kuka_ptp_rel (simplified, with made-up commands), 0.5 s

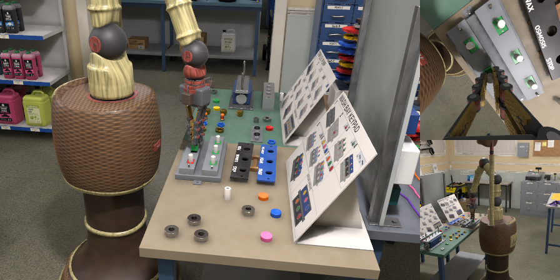R joints 18 -3 40 119 0 23 94, 379 -111 908, 0 0 -100, 93 -37 1, 11. Torso joints 243. Base. Camera 736 -1305 1498, -22 87 -43, 97 26 2

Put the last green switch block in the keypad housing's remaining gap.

PTP_REL {A1 -0.01, A2 2.48, A3 1.93, A4 -1.21, A5 -0.13, A6 -3.19, A7 0.14}
GRIP(0.4)
